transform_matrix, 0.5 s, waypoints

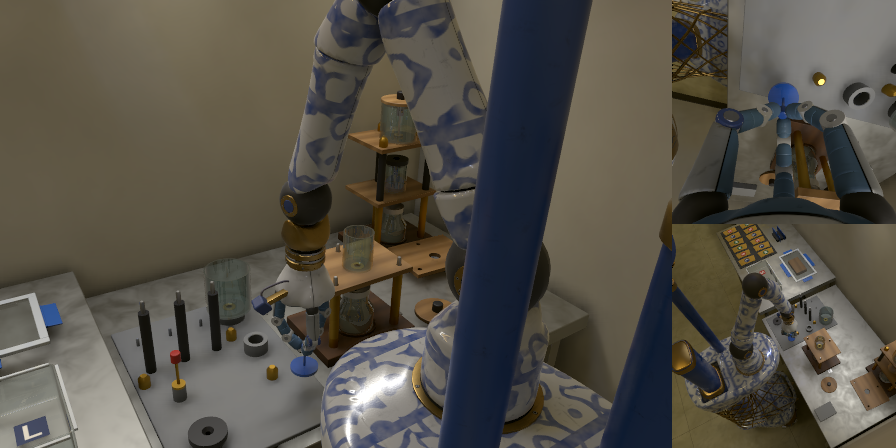R 342 81 104, 0 0 -100, 97 -25 0, 7, tips 0 -13 145, 9 5 145, -10 5 145. Base. Camera -299 462 676, 75 -51 -43, -55 -84 3
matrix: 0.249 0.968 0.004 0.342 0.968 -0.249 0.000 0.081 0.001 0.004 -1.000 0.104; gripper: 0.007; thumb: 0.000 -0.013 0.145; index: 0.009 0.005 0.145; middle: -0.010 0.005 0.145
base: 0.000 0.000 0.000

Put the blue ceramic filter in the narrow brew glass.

matrix: 0.230 0.973 0.000 0.391 0.973 -0.230 -0.004 -0.007 -0.003 0.001 -1.000 0.262; gripper: 0.000; thumb: 0.000 -0.008 0.143; index: 0.002 0.001 0.141; middle: -0.002 0.001 0.141
